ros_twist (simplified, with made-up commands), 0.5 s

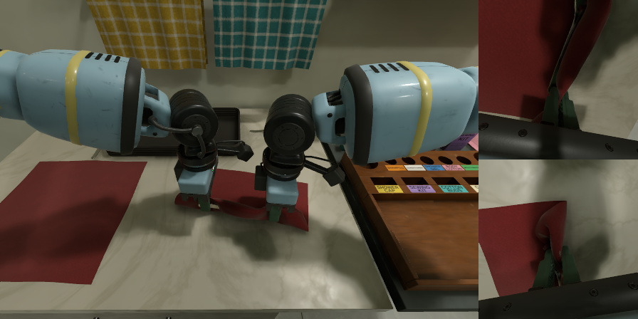R 454 -72 826, -10 0 -99, -99 10 10, 12. L 475 73 824, -11 0 -99, -99 8 10, 3. Base. Head 0 45. Camera 226 0 1209, 71 0 -71, 0 -100 0

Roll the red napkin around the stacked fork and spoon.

right_twist: {linear: {x: -0.005, y: 0.001, z: -0.005}, angular: {x: -0.06, y: -0.63, z: 0.00}}
right_gripper: {position: 0.009}
left_twist: {linear: {x: -0.005, y: 0.002, z: -0.006}, angular: {x: -0.06, y: -0.61, z: -0.01}}
left_gripper: {position: 0.005}
cmd_vel: {linear: {x: 0.000, y: 0.000}, angular: {z: 0.000}}
head: {pan: 0.00, tilt: 0.00}
